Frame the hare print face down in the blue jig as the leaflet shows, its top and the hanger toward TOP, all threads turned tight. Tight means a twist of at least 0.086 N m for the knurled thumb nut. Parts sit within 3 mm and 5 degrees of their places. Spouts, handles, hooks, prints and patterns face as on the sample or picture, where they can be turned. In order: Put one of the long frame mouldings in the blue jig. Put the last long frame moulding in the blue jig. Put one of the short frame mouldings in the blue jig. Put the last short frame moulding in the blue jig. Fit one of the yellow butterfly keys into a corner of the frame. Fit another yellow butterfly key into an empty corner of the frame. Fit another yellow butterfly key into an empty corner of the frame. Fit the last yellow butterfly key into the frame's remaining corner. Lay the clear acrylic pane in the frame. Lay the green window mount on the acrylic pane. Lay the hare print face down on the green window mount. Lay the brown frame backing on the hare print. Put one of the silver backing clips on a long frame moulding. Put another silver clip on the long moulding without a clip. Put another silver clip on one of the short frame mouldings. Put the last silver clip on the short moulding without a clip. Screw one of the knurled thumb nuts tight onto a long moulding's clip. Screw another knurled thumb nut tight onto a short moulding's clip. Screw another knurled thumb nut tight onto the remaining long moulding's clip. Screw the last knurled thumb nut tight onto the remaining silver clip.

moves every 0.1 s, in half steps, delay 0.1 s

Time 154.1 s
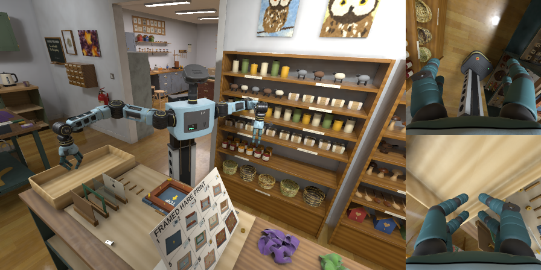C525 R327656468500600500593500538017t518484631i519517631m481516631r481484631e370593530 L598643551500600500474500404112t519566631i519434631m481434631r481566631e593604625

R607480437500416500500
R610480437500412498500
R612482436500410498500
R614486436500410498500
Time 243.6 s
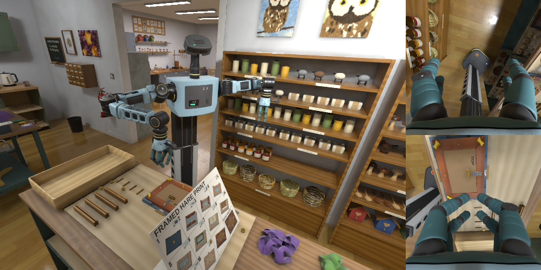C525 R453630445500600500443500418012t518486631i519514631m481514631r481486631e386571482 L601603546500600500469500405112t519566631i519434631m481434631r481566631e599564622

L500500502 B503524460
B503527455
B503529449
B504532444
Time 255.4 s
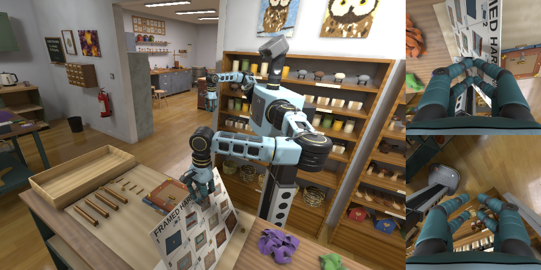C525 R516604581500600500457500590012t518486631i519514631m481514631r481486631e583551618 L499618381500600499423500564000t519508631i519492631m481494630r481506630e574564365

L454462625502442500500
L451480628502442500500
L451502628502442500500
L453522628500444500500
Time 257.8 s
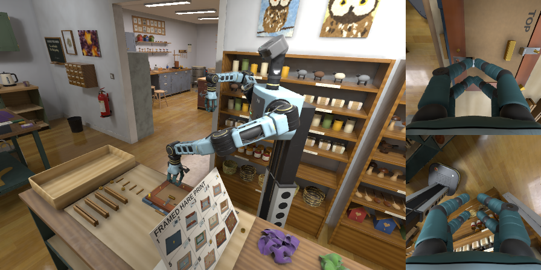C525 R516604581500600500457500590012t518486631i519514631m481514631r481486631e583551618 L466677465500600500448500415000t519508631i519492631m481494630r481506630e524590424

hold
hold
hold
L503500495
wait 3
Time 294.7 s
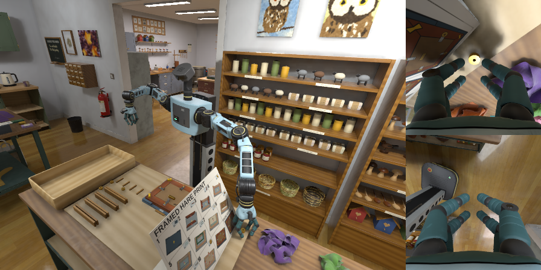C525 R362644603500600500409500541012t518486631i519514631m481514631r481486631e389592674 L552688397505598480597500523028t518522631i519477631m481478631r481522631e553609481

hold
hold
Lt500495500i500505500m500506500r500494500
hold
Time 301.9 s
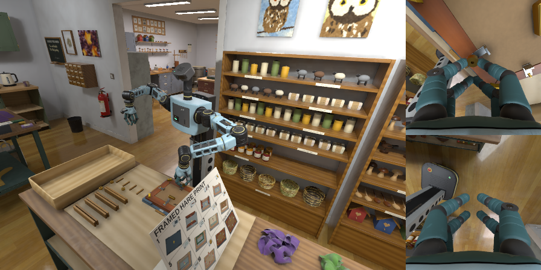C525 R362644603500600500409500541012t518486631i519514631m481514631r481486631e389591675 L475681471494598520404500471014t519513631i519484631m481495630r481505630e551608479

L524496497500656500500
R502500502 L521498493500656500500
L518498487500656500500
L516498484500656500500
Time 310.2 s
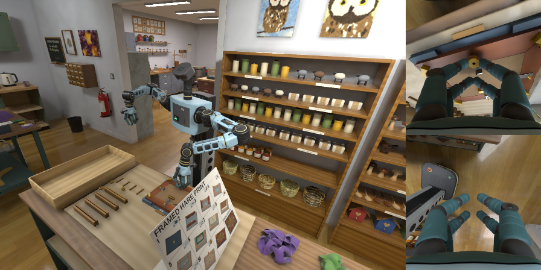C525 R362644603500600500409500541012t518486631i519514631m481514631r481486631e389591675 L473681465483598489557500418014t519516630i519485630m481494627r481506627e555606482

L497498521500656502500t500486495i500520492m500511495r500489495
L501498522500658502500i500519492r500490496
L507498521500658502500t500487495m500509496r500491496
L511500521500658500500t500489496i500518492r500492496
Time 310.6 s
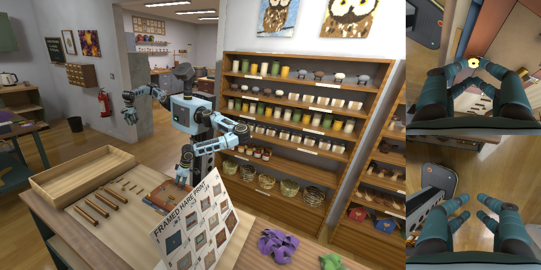C525 R362644603500600500409500541012t518486631i519514631m481514631r481486631e389591675 L472681468481598506473501404014t519515630i519485631m481494627r481506627e555606482

L515500518500656500500i500517493m500507497r500493497
L516500516500656500500t499490496i500516493m500506497r500494497
L519500509500656502500i500515494
L521500507500656502500t499491497m500505498r500495498
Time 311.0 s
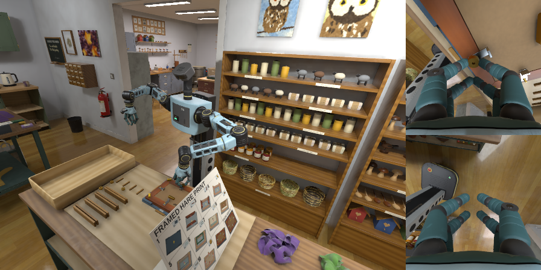C525 R362644603500600500409500541012t518486631i519514631m481514631r481486631e389591675 L475681471493598519408501460014t519515630i519485631m481494627r481506627e551608480

L522500501500658500500i500514495e471506480
L520500497500658500500
L519498491500658500500m500505498r500496498
L517500490500656500500
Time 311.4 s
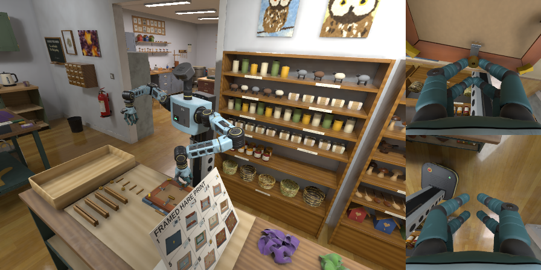C525 R362644603500600500409500541012t518486631i519514631m481514631r481486631e389591675 L478681471509598518411500546014t518515630i519485631m481494628r481506628e547609477

L514500486500656500500t500493497i500514494m500504498
L510500483500656498500t500493498i500513495m500503499r500497499
L506500481500656498500
L502500482500656500500
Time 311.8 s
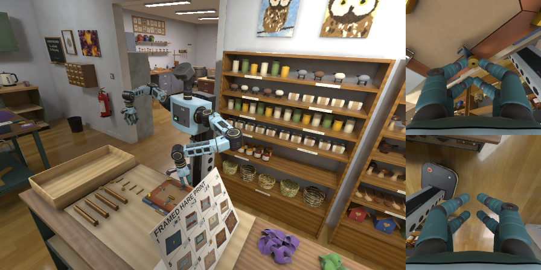C525 R362644603500600500409500541012t518486631i519514631m481514631r481486631e389591675 L481681468520598504479500598015t518515630i519485631m481493628r481506628e544610475

L498500482500656500500i500512496r500497499
L494500483500658500500t500494498i500511496m500502499r500498499
L488500485500658500500r500499499
L486500488500654500500i500510496m500501499
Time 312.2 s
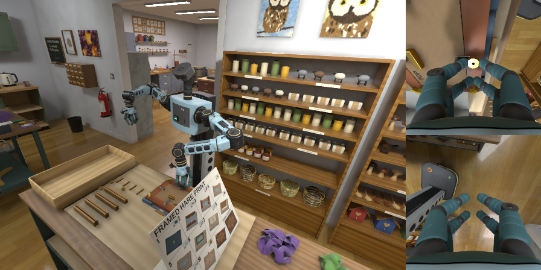C525 R362644603500600500409500541012t518486631i519514631m481514631r481486631e389591675 L480681465516598487562500578015t518515630i519485631m481493628r481507628e545610476

L485500492500634500500t500495498i500510497r500499500
L487500496500608500500t500494498
L492500499500568500500i500511496m500502499r500498499
Lt500492497m500503499r500497498
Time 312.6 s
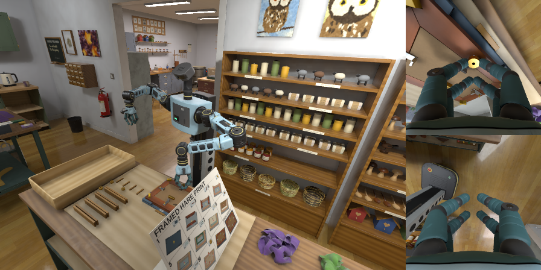C525 R362644603500600500409500541012t518486631i519514631m481514631r481486631e389591675 L477681463503598480599500516015t518516631i519485631m481493628r481507628e549609478

L500500502498512500500
hold
Li500511496r500497499
hold
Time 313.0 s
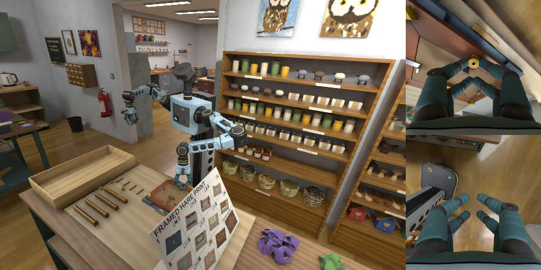C525 R362644603500600500409500541012t518486631i519514631m481514631r481486631e389591674 L477681463501598479600501507015t518516630i519485631m481493628r481507628e550608479

Lt500496499i500506498m500502499r500498499
Lt500501500i500500499m500500499r500500499
Lt500502500i500498500m500498500r500502500
Lt500503500i500498500m500497500r500503500
hold
Lt500501500i500499500
Lt500499500i500499500m500495501r500505501
Lt500499500i500499500m500493502r500507502
Li500499500m500493502r500507502
L502498500t500501500m500494502r500506502
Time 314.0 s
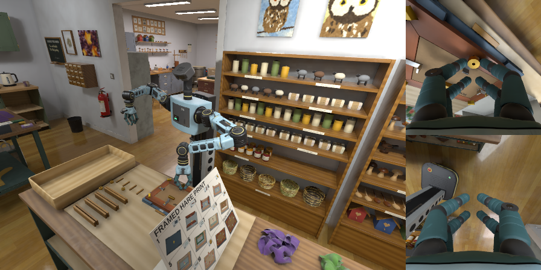C525 R362644603500600500409500541012t518486631i519514631m481514631r481486631e389591675 L477682463501598479600501507020t518518631i519482631m481487628r481513628e550608479

L504494499500486500500m500496502r500504502
L506486501500460500500
L510482503502424500500
L515486506502388500500e477500483
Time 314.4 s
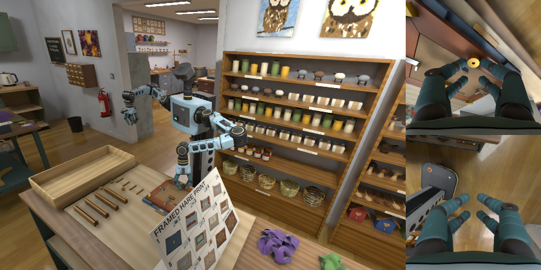C525 R362644603500600500409500541012t518486631i519514631m481514631r481486631e389591675 L477681463502598479599501514022t518519631i519481631m481482631r481519631e550608479

L517492510500362500500
L516498514500348498500
L513500518500344498500
L509500521500344500500
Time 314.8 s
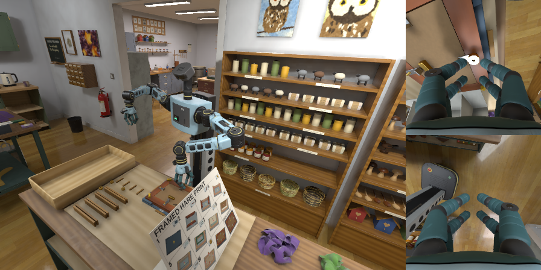C525 R362644603500600500409500541012t518486631i519514631m481514631r481486631e389591675 L480679464515598486567500574022t518519631i519481631m481481631r481519631e546609476

L505500522498344500500
L501498522498344500500
L497498523500344500500
L493498519500344500500
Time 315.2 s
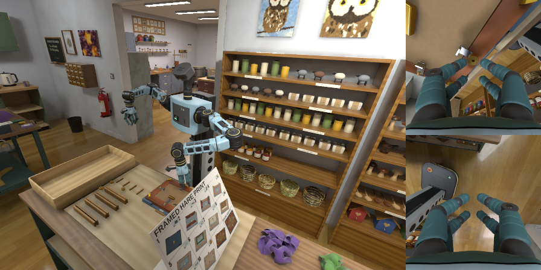C525 R362644603500600500409500541012t518486631i519514631m481514631r481486631e389591675 L481679468520598503485500599022t518519631i519481631m481481631r481519631e544610475

L488500516500344500500
L486500514500344500500
L483500510500344500500
L482498504500344500500
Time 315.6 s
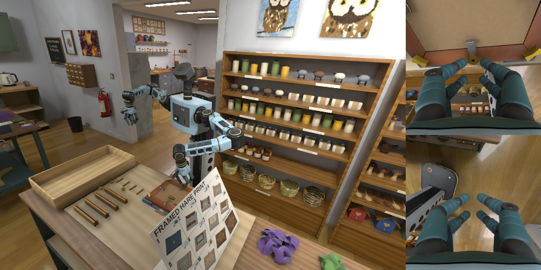C525 R362644603500600500409500541012t518486631i519514631m481514631r481486631e389591675 L479679471511598517414500551022t518519631i519481631m481481631r481519631e546610476

L482500500500344500500
L481498496500344500500
L483500492500344500500
L484498488500344500500
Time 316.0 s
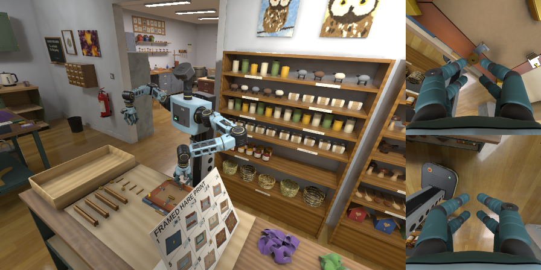C525 R362644603500600500409500541012t518486631i519514631m481514631r481486631e389591675 L475679471494598519406500466022t518519631i519481631m481481631r481519631e551608479

L490500485500344502500
L492498483500344502500
L497498480500344502500
L501498480500344500500
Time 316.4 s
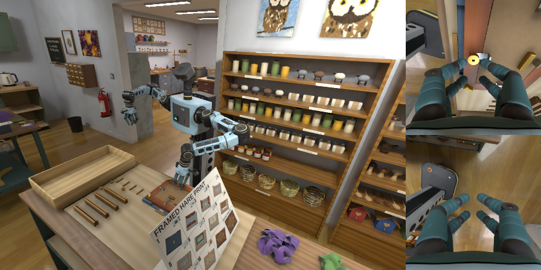C525 R362644603500600500409500541012t518486631i519514631m481514631r481486631e389591675 L472679469481598507466500406022t518519631i519481631m481481631r481519631e555606482

L506500481500344500500
L510504483500342500500
L512506486498354502500
L513508490498376502500
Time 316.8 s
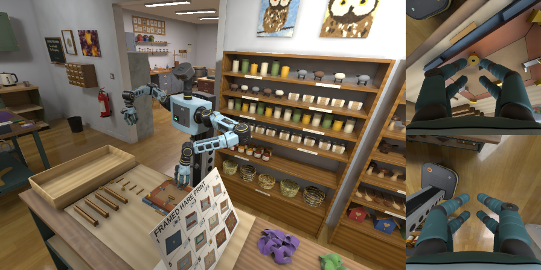C525 R362644603500600500409500541012t518486631i519514631m481514631r481486631e389591674 L473679465483598490551500414022t518519631i519481631m481481631r481519631e555606483

L511506494498412500500
L508504499500448500500
hold
hold
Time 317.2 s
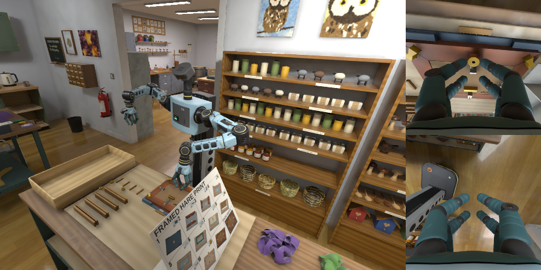C525 R362644603500600500409500541012t518486631i519514631m481514631r481486631e389591675 L475681463491598481590500457022t518519631i519481631m481481631r481519631e553607481

hold
hold
L500502500t500496500i500504500m500505500r500495500
L500504500500506500500
L498506502500528500500i500504500m500504500
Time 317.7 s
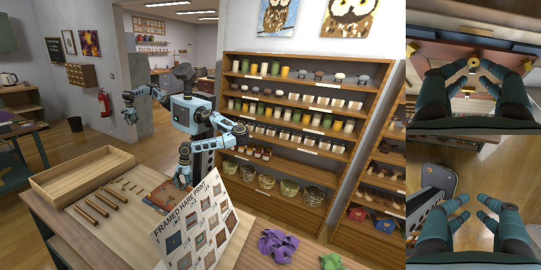C525 R362644603500600500409500541012t518486631i519514631m481514631r481486631e389591675 L475681463491598481592500460021t518519631i519482631m481482631r481518631e553607481

L495504505500558500500t500494498i500511496m500510496r500490496
L491502509500596500500t500487494i500522490m500520490r500480490
L490500514500626500500t500485493i500524488m500522488r500478488
L490500517500646500500t500487495i500521490m500513493r500487493
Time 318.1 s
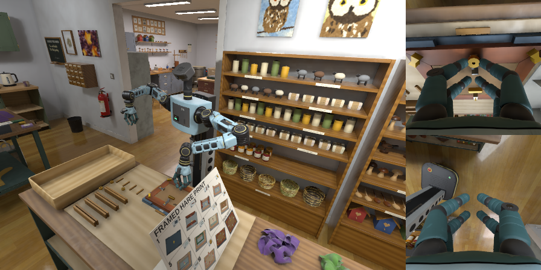C525 R362644603500600500409500541012t518486631i519514631m481514631r481486631e389591675 L474681464487598484578500437015t519516630i519485631m481493628r481507628e554607481

L493500519500654500500m500511495r500489495
L499500520500656502500i500520491
L503500522500656502500r500490496
L507500521500656502500t500488496i500519492m500510495
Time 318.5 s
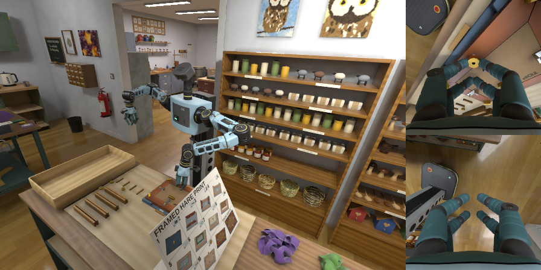C525 R362644603500600500409500541012t518486631i519514631m481514631r481486631e389591675 L472682467480598499506500400014t519515630i519485630m481494627r481506627e555606482

L511500519500656500500t500489497i500518493m500509496r500491496
L514500516500658500500i500517493m500508496r500492496
L518500514500658502500t500490496i500517493m500507496r500493496
L519500509500658502500t500492497i500515494m500506497r500494497
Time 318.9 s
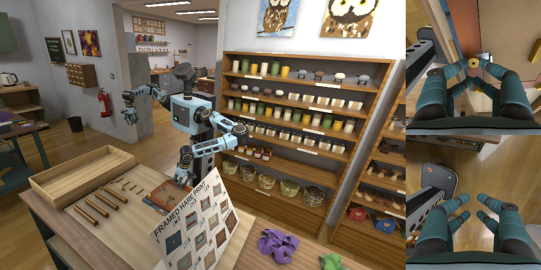C525 R362644603500600500409500541012t518486631i519514631m481514631r481486631e389591675 L474682470487598515427501432014t519515630i519485631m481494628r481506628e553608480

L521500505500658502500t500493497i500513495m500504498r500496498
L522500501500658500500t500493498m500503499r500497499e471514482
L520500497500656500500
L519500491500656500500
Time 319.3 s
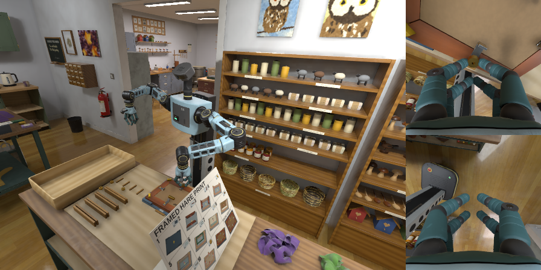C525 R362644603500600500409500541012t518486631i519514631m481514631r481486631e389591675 L477682472503598521401500514015t519515630i519485631m481494628r481506628e548611478

L516500488500656500500
L514500484500658500500t500494498i500512496
L510500483500658500500m500503499r500497499
L506500481500658498500i500511496m500502499r500498499
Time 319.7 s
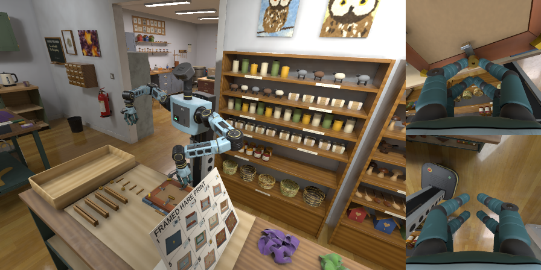C525 R362644603500600500409500541012t518486631i519514631m481514631r481486631e389591675 L480682469517598511448500586015t519515630i519484631m481493628r481506628e545612476

L500500482500656498500t500495498
L495502480500656500500
L492502483500656500500m500502499r500499499
L488500485500656500500t500494498i501511496r500498499
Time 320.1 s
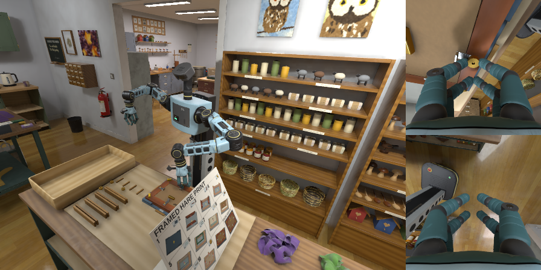C525 R362644603500600500409500541012t518486631i519514631m481514631r481486631e389591675 L481682466520598493534500594015t519516630i519484631m481493628r481507628e545612476

L486500488500652500500t500493498i501513495m500504498r500496498
L485500494500634500500t500492498i501514495m500505498r500495498
L488500498500610500500i501514494r500494497
L492500501500570500500i501514495m500505498r500495498
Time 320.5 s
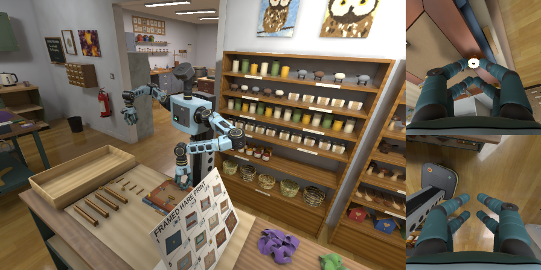C525 R362644603500600500409500541012t518486631i519514631m481514631r481486631e389591675 L478682463508598481593500537015t519516630i519485631m481494628r481507628e548611478

Li501513495
Lt499493498i501512496m500503499r500497499
Li501511496
Lt500494498i501510496m500502499r500498499
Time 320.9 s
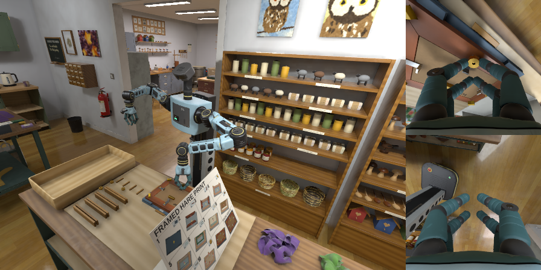C525 R362644603500600500409500541012t518486631i519514631m481514631r481486631e389591675 L477682463501598480600500507015t519516631i519485631m481494628r481507628e550610479

Li501510496m500501499r500499499
Lt500497499i501505498
Lt499500500i500501500m500501500r500499500
Lt500502500i500498500m500498500r500502500
Lt500503500i500497500m500497500r500503500
Lm500497500r500503500
hold
Lt500499500m500494502r500506502
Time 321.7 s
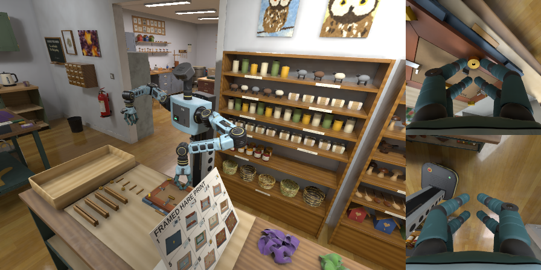C525 R362644603500600500409500541012t518486631i519514631m481514631r481486631e389591675 L477682463502598480600500507021t518519631i519482631m481490628r481510628e550610479

Lt500499500m500493502r500507502
Lt501500500m500493502r500507502
Lt500501500m500495501
L504494499498486500500r500503501
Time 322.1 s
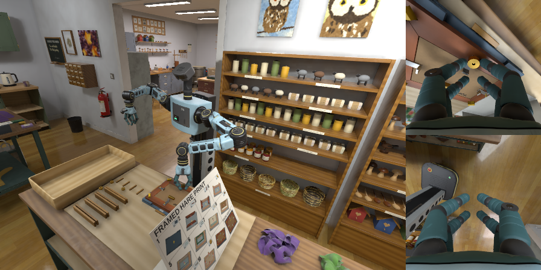C525 R362644603500600500409500541012t518486631i519514631m481514631r481486631e389591675 L477682463502598480600500507021t519519631i519481631m481484630r481516630e550610479

L506486501498460500500m500498501r500502501
L510482503498424500500
L515488506500388500500
L517494510500362500500e474508483
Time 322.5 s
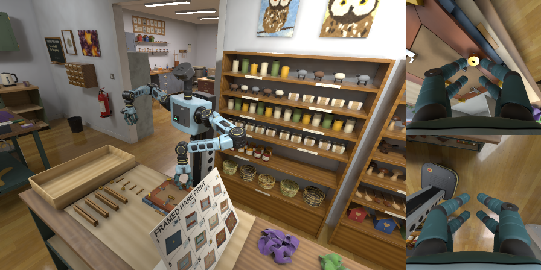C525 R362644603500600500409500541012t518486631i519514631m481514631r481486631e389591675 L478680463507598480595500532022t518519631i519481631m481481631r481518631e549610478

L516498514500350500500
L513498518500346500500
L509498521500344500500
L505498524500344500500
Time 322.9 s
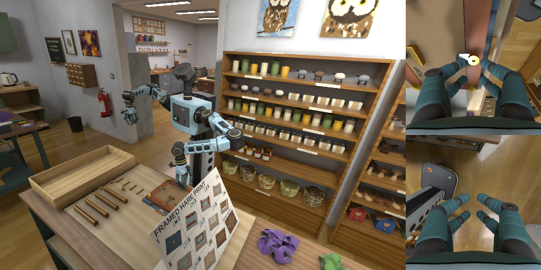C525 R362644603500600500409500541012t518486631i519514631m481514631r481486631e389591675 L480680465519598492540500592022t518519631i519481631m481481631r481519631e545611476

L503500522500344498500
L497500521500344498500
L493500519500344500500
L488500516498344500500
